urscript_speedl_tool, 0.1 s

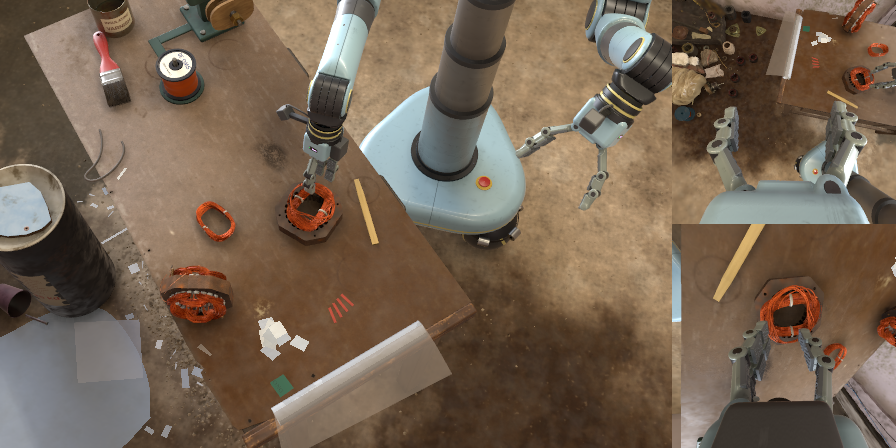R -20 1275 725, -10 98 -20, -54 -22 -81, 40. L 357 1004 572, -49 76 -43, -66 0 76, 104. Camera 1377, 1 90 44, 100 -1 0

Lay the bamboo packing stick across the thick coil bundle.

speedl(in_tool([0.069, -0.047, -0.015, -0.07, 0.21, 0.67]), a=5) # right
rq_move(182) # right
speedl(in_tool([0.000, 0.000, 0.000, 0.00, 0.00, 0.00]), a=5) # left
rq_move(1) # left
